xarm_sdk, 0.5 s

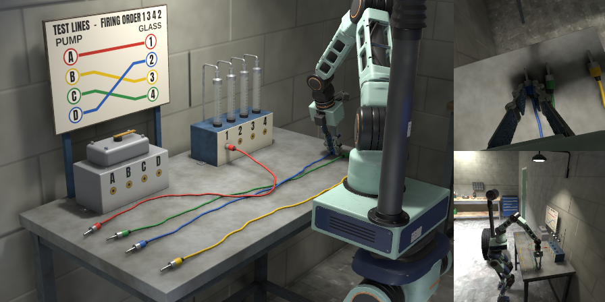R 414 -435 884, 0 -37 -93, -100 2 0, 17. Base. Camera -641 1307 1627, 62 -70 -35, -75 -66 0
arm.set_servo_cartesian([414.2, -435.5, 883.8, -179.9, -21.7, -90.9])
arm.set_gripper_position(104)
base.move(0.0, 0.0, 0.0)

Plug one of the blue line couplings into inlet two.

arm.set_servo_cartesian([423.3, -435.8, 935.3, -179.9, -21.1, -77.5])
arm.set_gripper_position(1)
base.move(0.2, 0.0, 0.0)
